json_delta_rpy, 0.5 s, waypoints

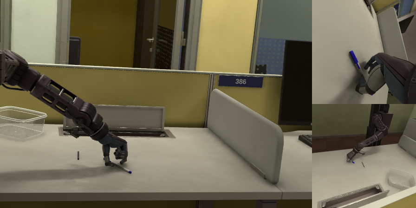R 363 -561 2, -36 -22 -91, 52 -85 0, 16, tips 14 20 91, 14 59 92, 6 37 59, -8 34 52, -18 34 47. Camera -1199 -260 545, 95 -25 -20, -24 -97 8

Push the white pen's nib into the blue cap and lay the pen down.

{"arm": {"position": {"x": 0.0, "y": 0.0, "z": 25.0}, "rotation": {"roll": -0.2, "pitch": 0.1, "yaw": 0.3}, "grip": 0.19, "thumb": {"thumb_x": -0.5, "thumb_y": 0.0, "thumb_z": -0.6}, "index": {"index_x": -0.4, "index_y": 0.3, "index_z": -0.1}, "middle": {"middle_x": 0.0, "middle_y": -0.4, "middle_z": 3.3}, "ring": {"ring_x": 0.0, "ring_y": -0.1, "ring_z": 3.6}, "little": {"little_x": 0.9, "little_y": -1.2, "little_z": 1.3}}}
